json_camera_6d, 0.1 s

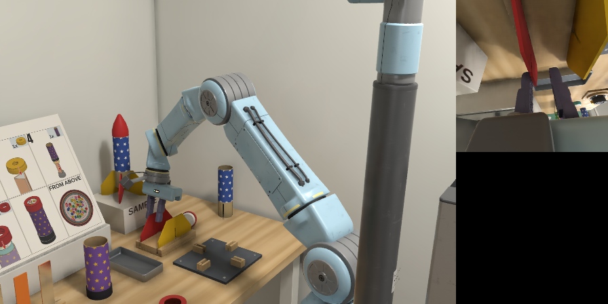R -202 164 1386, -16 98 9, 82 18 -54, 22. Camera 660, 1 -95 -30
{"arm": {"position": [-0.202, 0.164, 1.386], "rotation": [0.545, 0.012, 0.838, 0.824, 0.179, -0.538], "gripper": 0.022}}

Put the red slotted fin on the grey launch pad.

{"arm": {"position": [-0.201, 0.175, 1.389], "rotation": [0.545, 0.011, 0.838, 0.824, 0.178, -0.538], "gripper": 0.022}}
